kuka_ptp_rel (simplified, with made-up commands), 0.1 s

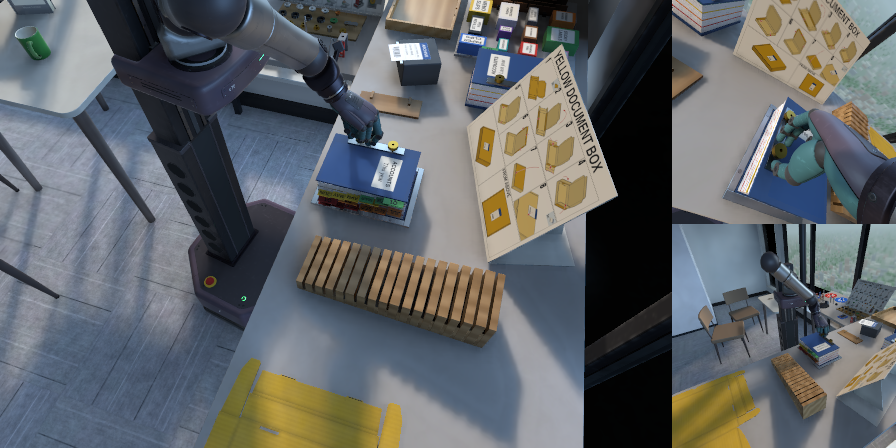R joints 37 61 53 137 37 -52 -62, 409 86 108, 0 -1 -100, 99 12 -1, 30, tips 15 24 124, 24 69 125, 6 69 125, -10 40 66, -22 39 60. Torso joints 891. Base. Camera 708 -597 882, -26 47 -84, 89 45 -2

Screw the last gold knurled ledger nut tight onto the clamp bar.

PTP_REL {A1 0.04, A2 0.02, A3 0.03, A4 0.06, A5 -0.04, A6 -0.05, A7 0.01}
